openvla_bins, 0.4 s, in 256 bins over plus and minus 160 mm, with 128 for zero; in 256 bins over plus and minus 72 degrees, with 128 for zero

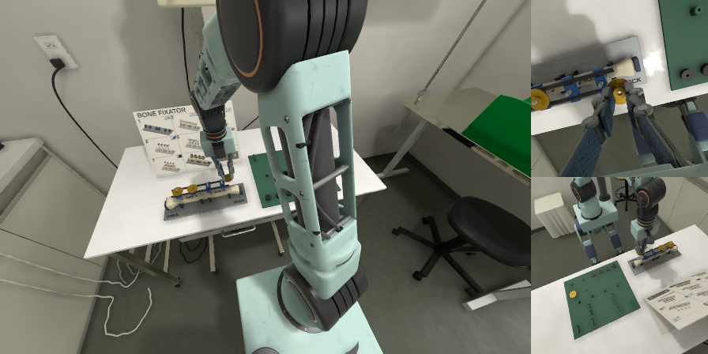R -144 -11 664, 1 64 77, 97 -20 15, 17. Base. Camera 1421, 0 -64 -76

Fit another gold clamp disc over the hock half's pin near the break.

71 131 119 128 128 128 0 128 128 128
